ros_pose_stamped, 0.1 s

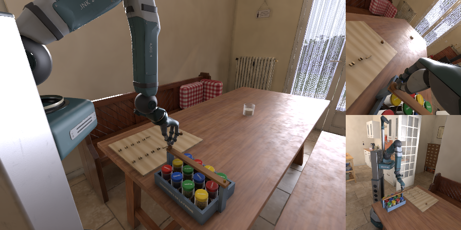R 354 -282 905, 0 0 -100, 69 -72 0, 0, tips 15 40 125, 24 51 126, 6 51 126. Base. Camera -298 -333 1303, 92 5 -39, 5 -100 -2
pose: {position: {x: 0.3541, y: -0.2824, z: 0.9055}, orientation: {x: -0.927, y: -0.375, z: 0.000, w: 0.000}}
gripper: {position: 0.0000}
thumb: {thumb_x: 0.0151, thumb_y: 0.0402, thumb_z: 0.1246}
index: {index_x: 0.0238, index_y: 0.0510, index_z: 0.1256}
middle: {middle_x: 0.0060, middle_y: 0.0509, middle_z: 0.1255}
base: {forward: 0.0000, left: 0.0000, turn_left: 0.000}

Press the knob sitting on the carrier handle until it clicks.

pose: {position: {x: 0.3541, y: -0.2824, z: 0.9004}, orientation: {x: -0.927, y: -0.375, z: 0.000, w: 0.000}}
gripper: {position: 0.0006}
thumb: {thumb_x: 0.0161, thumb_y: 0.0472, thumb_z: 0.1217}
index: {index_x: 0.0228, index_y: 0.0470, index_z: 0.1236}
middle: {middle_x: 0.0060, middle_y: 0.0470, middle_z: 0.1235}
base: {forward: -0.0003, left: 0.0000, turn_left: 0.000}
